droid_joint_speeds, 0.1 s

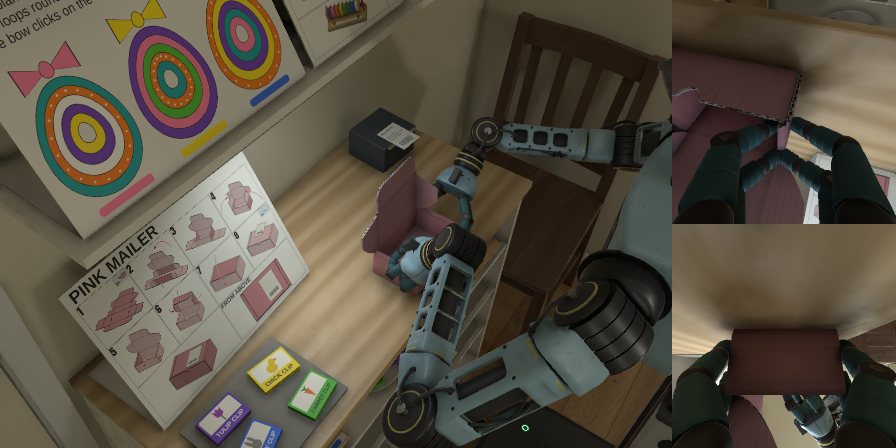R joints 25 38 -37 92 -85 68 19, 457 -76 37, -1 82 -57, -100 -1 -1, 105, tips 19 -60 132, 19 62 131, -19 64 131, -19 -61 131. L joints 36 41 -64 127 -160 80 170, 447 76 59, 58 -17 -80, -5 97 -24, 5, tips 18 13 129, 19 -9 129, -19 -8 127, -19 1 124. Torso joints 702. Base. Camera 46 809 1066, 41 -54 -73, -80 -60 -1

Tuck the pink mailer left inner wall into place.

[-0.01, 0.01, 0.00, 0.02, 0.00, -0.01, 0.00, 0.20, 0.000, 0.000, 0.000, 0.000, 0.000, 0.000, 0.000, 0.000, 0.000, 0.000, 0.000, 0.000, 0.10, -0.10, -0.08, 0.04, -0.09, 0.28, 0.00, 1.00, 0.000, 0.042, 0.018, 0.000, -0.064, 0.035, 0.000, -0.052, 0.021, 0.000, 0.032, 0.006, 0.002, 0.000, 0.000, 0.00]
